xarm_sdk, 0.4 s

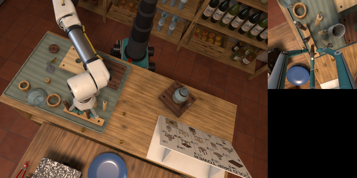R 697 -320 147, 0 0 -100, -28 96 0, 34, tips 0 -23 200, 20 12 199, -21 12 200. Base. Camera 952 -238 1037, -39 14 -91, 1 99 15
arm.set_servo_cartesian([696.8, -319.6, 147.1, -179.8, -0.2, -164.0])
arm.set_gripper_position(165)
arm.move_thumb(0.0, -23.3, 199.6)
arm.move_index(19.9, 11.5, 199.3)
arm.move_middle(-20.6, 11.9, 199.6)
base.move(0.0, 0.0, 0.0)

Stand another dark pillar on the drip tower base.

arm.set_servo_cartesian([696.5, -319.9, 146.8, -179.8, -0.1, -164.0])
arm.set_gripper_position(66)
arm.move_thumb(0.0, -13.3, 199.6)
arm.move_index(10.9, 6.5, 199.3)
arm.move_middle(-11.6, 6.9, 199.6)
base.move(0.0, -0.1, 0.0)
